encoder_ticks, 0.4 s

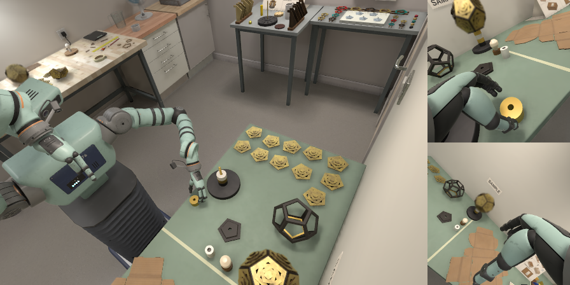R joints 152 51 -85 91 -108 113 -144, 405 -17 500, 0 0 -100, 100 0 0, 61, tips 13 -11 103, 13 89 104, 5 37 62. L joints 20 62 -17 120 81 -65 54, 452 225 43, -9 -41 -91, -98 22 0, 55, tips 12 -5 105, 18 -73 105, 4 -73 105. Torso joints 219. Base. Camera 942 -58 927, -50 47 -73, 79 59 -16
3782,2629,1082,3088,819,3337,407,61,13,-11,103,13,89,104,5,37,62,2270,2749,1851,3419,2970,1308,2666,55,12,-5,105,18,-73,105,4,-73,105,219,0,0,2048

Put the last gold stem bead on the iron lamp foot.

3782,2629,1082,3088,819,3337,407,61,13,-10,103,14,89,104,5,37,62,2255,2709,1828,3408,2914,1330,2655,56,12,-5,105,18,-73,105,4,-74,105,219,0,0,2048
